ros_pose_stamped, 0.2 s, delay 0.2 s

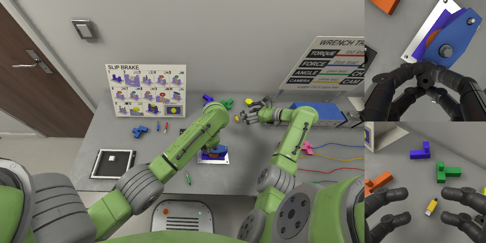R 588 -315 119, 55 55 -62, 70 -71 0, 39, tips 19 -28 130, 18 27 130, -18 28 130, -18 -27 131. L 391 -97 100, 0 0 -100, -81 -58 0, 0, tips 19 4 145, 18 -5 146, -18 -3 145, -18 5 145. Base. Head 2 57. Camera 103 1 752, 55 2 -84, 4 -100 0
right_pose: {position: {x: 0.5880, y: -0.3149, z: 0.1188}, orientation: {x: -0.834, y: -0.342, z: -0.401, w: 0.166}}
right_gripper: {position: 0.0395}
right_thumb: {thumb_x: 0.0188, thumb_y: -0.0281, thumb_z: 0.1303}
right_index: {index_x: 0.0184, index_y: 0.0274, index_z: 0.1300}
right_middle: {middle_x: -0.0184, middle_y: 0.0281, middle_z: 0.1301}
right_ring: {ring_x: -0.0184, ring_y: -0.0274, ring_z: 0.1305}
left_pose: {position: {x: 0.3906, y: -0.0973, z: 0.1001}, orientation: {x: 0.890, y: -0.456, z: 0.001, w: 0.002}}
left_gripper: {position: 0.0000}
left_thumb: {thumb_x: 0.0192, thumb_y: 0.0036, thumb_z: 0.1453}
left_index: {index_x: 0.0184, index_y: -0.0055, index_z: 0.1455}
left_middle: {middle_x: -0.0184, middle_y: -0.0025, middle_z: 0.1452}
left_ring: {ring_x: -0.0184, ring_y: 0.0048, ring_z: 0.1452}
base: {forward: 0.0000, left: 0.0000, turn_left: 0.000}
head: {pan: 0.035, tilt: 0.991}

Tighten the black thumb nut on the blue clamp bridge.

right_pose: {position: {x: 0.5879, y: -0.3150, z: 0.1186}, orientation: {x: -0.834, y: -0.342, z: -0.401, w: 0.166}}
right_gripper: {position: 0.0396}
right_index: {index_x: 0.0184, index_y: 0.0270, index_z: 0.1297}
right_middle: {middle_x: -0.0184, middle_y: 0.0284, middle_z: 0.1302}
right_ring: {ring_x: -0.0184, ring_y: -0.0273, ring_z: 0.1307}
left_pose: {position: {x: 0.3899, y: -0.0975, z: 0.1011}, orientation: {x: 0.613, y: -0.790, z: -0.002, w: 0.002}}
left_thumb: {thumb_x: 0.0182, thumb_y: -0.0045, thumb_z: 0.1412}
left_index: {index_x: 0.0184, index_y: 0.0099, index_z: 0.1384}
left_middle: {middle_x: -0.0184, middle_y: 0.0118, middle_z: 0.1381}
left_ring: {ring_x: -0.0184, ring_y: -0.0083, ring_z: 0.1391}
